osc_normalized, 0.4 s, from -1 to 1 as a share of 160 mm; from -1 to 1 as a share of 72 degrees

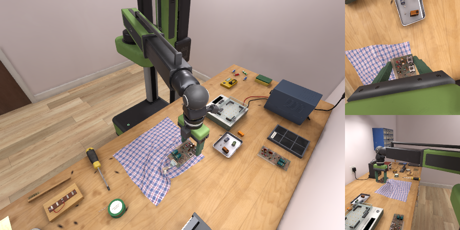R 318 718 93, -7 0 -100, 10 100 0, 70. Camera 654 931 646, -51 -49 -70, -71 70 3

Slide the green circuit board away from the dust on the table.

[-0.001, 0.000, -0.215, 0.000, 0.000, 0.000, -0.10]
